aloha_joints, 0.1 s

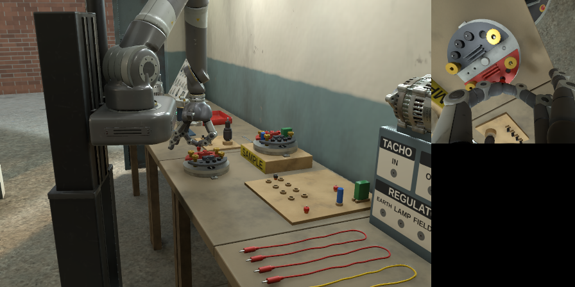R joints -53 39 17 121 -35 28 -75, 223 416 883, 0 0 -100, -94 33 0, 0, tips 0 -12 158, 30 101 174, 0 7 160, -30 105 172. Torso joints 844. Base. Camera 256 -1108 1353, 2 96 -29, 100 -3 -1
[-0.929, 0.682, 0.305, 2.112, -0.615, 0.484, -1.305, 0.00, 0.000, -0.012, 0.158, 0.030, 0.101, 0.174, 0.000, 0.007, 0.160, -0.030, 0.105, 0.172, 0.844, 0.000, 0.000, 0.000]

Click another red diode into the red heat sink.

[-0.936, 0.693, 0.297, 2.111, -0.619, 0.471, -1.295, 0.00, 0.000, -0.009, 0.156, 0.030, 0.102, 0.173, 0.000, 0.003, 0.158, -0.030, 0.103, 0.172, 0.844, 0.000, 0.000, 0.000]
